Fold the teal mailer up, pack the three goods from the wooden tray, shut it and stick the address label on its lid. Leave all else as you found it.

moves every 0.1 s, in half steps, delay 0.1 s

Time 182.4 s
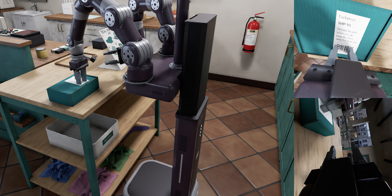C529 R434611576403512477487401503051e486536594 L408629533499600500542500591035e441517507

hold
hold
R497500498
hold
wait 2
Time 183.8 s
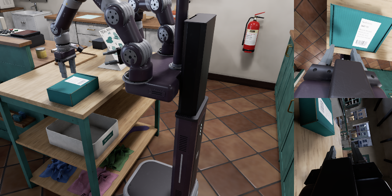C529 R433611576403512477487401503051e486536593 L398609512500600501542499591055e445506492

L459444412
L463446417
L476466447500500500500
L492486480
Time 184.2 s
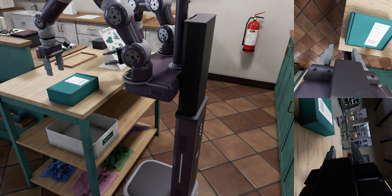C529 R433611576403512477487401503051e486536593 L390599494500600501542499591060e446503482

hold
hold
hold
hold
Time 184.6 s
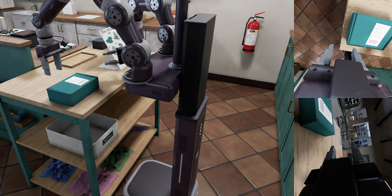C529 R433611576403512477487401503051e486536593 L390598494500600500542500591060e446503481

hold
hold
hold
hold
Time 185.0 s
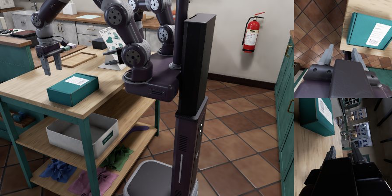C529 R433611576403512477487401503051e486536593 L390598493500600500542500591060e446503481

hold
hold
hold
hold
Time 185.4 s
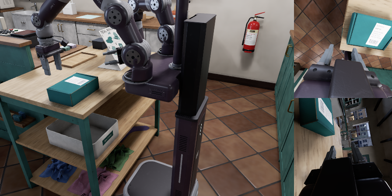C529 R433611576403512477487401503051e486536593 L390598493500600500542500591060e446503481

done
